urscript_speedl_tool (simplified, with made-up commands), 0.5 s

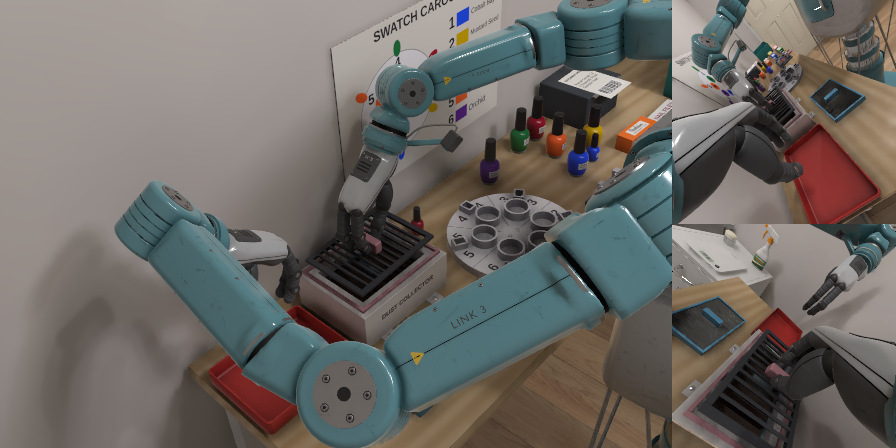R -16 697 810, 0 100 0, -71 0 -70, 7, tips 16 37 123, 21 59 125, 5 59 125. L -147 659 655, 0 100 0, -71 0 -70, 37, tips 15 -21 124, 21 -73 126, 4 -73 125. Camera 808, -6 63 77, 100 9 0

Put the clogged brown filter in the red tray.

right: speedl(in_tool([0.007, -0.051, -0.042, 0.00, 0.00, 0.00]), a=5)
right: rq_move(255)
right: set_thumb([-0.010, -0.049, 0.041])
right: set_index([0.003, 0.034, 0.024])
right: set_middle([-0.002, 0.018, 0.010])
left: speedl(in_tool([-0.003, -0.023, 0.002, 0.00, 0.00, 0.00]), a=5)
left: rq_move(155)
left: set_thumb([0.000, 0.000, 0.000])
left: set_index([0.000, 0.000, 0.000])
left: set_middle([0.000, 0.000, 0.000])
